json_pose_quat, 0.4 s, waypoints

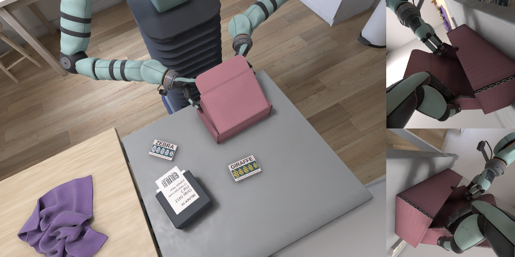R 464 -104 97, 96 1 -28, 0 100 4, 20, tips 12 22 104, 18 54 105, 4 55 104. L 467 73 106, 95 14 -29, -22 94 -25, 0, tips 12 -30 104, 17 -40 103, 4 -45 104. Base. Camera 843 -227 705, -46 8 -88, 43 89 -14
{"right": {"position": [0.464, -0.104, 0.097], "rotation": [0.601, 0.010, 0.799, 0.016], "gripper": 0.020, "thumb": [0.012, 0.022, 0.104], "index": [0.018, 0.054, 0.105], "middle": [0.004, 0.055, 0.104]}, "left": {"position": [0.467, 0.073, 0.106], "rotation": [0.594, -0.165, 0.786, -0.033], "gripper": 0.000, "thumb": [0.012, -0.030, 0.104], "index": [0.017, -0.040, 0.103], "middle": [0.004, -0.045, 0.104]}, "base": [0.000, 0.000, 0.000]}

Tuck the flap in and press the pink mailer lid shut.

{"right": {"position": [0.432, -0.118, 0.110], "rotation": [0.585, -0.009, 0.811, 0.005], "gripper": 0.028, "thumb": [0.012, 0.017, 0.104], "index": [0.018, 0.061, 0.105], "middle": [0.004, 0.061, 0.105]}, "left": {"position": [0.467, 0.073, 0.105], "thumb": [0.017, -0.041, 0.100], "index": [0.017, -0.034, 0.101], "middle": [0.004, -0.043, 0.102]}}
